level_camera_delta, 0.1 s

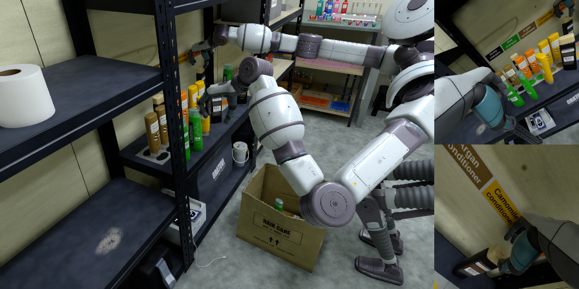R -107 517 1633, -7 92 39, -91 -22 35, 53, tips 21 21 153, 30 94 155, 5 96 154. L -1 494 938, -13 99 7, 87 15 -46, 60, tips 21 -17 153, 30 -98 154, 6 -98 154. Base. Camera 1339, 0 55 83, 100 0 0

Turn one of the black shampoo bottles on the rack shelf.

R501521501500501500499t500500500i500500500m500499500 L500500500500500500501t500500500m500500500 B500500500
